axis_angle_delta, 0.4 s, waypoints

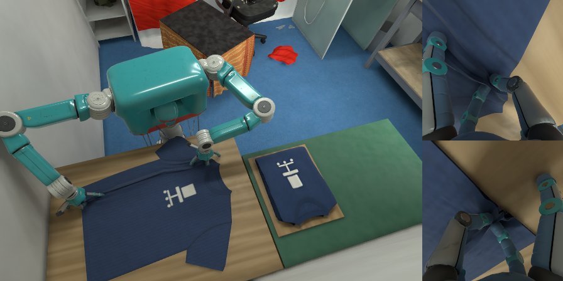R 301 -517 12, 0 0 -100, -100 5 0, 0, tips 0 -8 121, 75 0 122, 0 4 119, -84 0 118. L 340 89 14, -1 0 -100, -100 8 1, 2, tips 0 3 123, 78 0 121, 0 -12 123, -77 0 121. Base. Camera 837 -105 1132, -46 21 -86, 41 91 0

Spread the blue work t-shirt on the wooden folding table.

right position: 0.0 -0.1 0.1; rotation: 0.12 0.99 -0.10 0.2; thumb: 0.0 2.6 -2.2; index: 0.0 0.0 0.0; middle: 0.0 -3.2 -3.1; ring: 0.0 0.0 0.0
left position: 0.0 0.1 0.1; rotation: 0.62 0.78 -0.06 0.2; gripper: 0.0; thumb: 0.0 -3.0 -2.9; index: -0.3 0.0 0.1; middle: 0.0 4.2 -4.2; ring: 0.1 0.0 0.1
